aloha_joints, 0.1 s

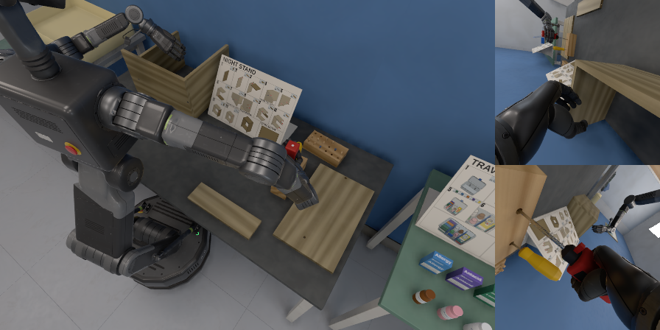R joints 29 86 -98 66 -130 -83 114, 326 -577 218, 100 -4 1, 4 100 -8, 0, tips 16 38 119, 20 47 118, 5 43 119, -11 47 118, -29 64 109. L joints 60 27 -52 77 88 -69 -97, 571 64 281, 55 -21 -81, 47 88 9, 35, tips 15 -22 124, 21 -71 125, 4 -71 125, -13 -71 122, -28 -73 109. Torso joints 376. Base. Camera -343 -668 1050, 52 22 -83, 39 -92 0
[1.044, 0.469, -0.914, 1.340, 1.529, -1.196, -1.690, 0.36, 0.015, -0.022, 0.124, 0.021, -0.071, 0.125, 0.004, -0.071, 0.125, -0.013, -0.071, 0.122, -0.028, -0.073, 0.109, 0.503, 1.505, -1.712, 1.156, -2.272, -1.457, 1.987, 0.00, 0.016, 0.038, 0.119, 0.020, 0.047, 0.118, 0.005, 0.043, 0.119, -0.011, 0.047, 0.118, -0.029, 0.064, 0.109, 0.376, 0.000, 0.000, 0.000]

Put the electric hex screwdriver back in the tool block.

[1.044, 0.470, -0.914, 1.340, 1.529, -1.196, -1.690, 0.36, 0.015, -0.021, 0.124, 0.021, -0.072, 0.125, 0.004, -0.072, 0.125, -0.013, -0.072, 0.122, -0.028, -0.074, 0.109, 0.499, 1.493, -1.713, 1.143, -2.270, -1.458, 1.989, 0.00, 0.019, 0.069, 0.102, 0.020, 0.030, 0.108, 0.005, 0.041, 0.119, -0.011, 0.047, 0.118, -0.028, 0.062, 0.109, 0.376, 0.000, 0.000, 0.000]
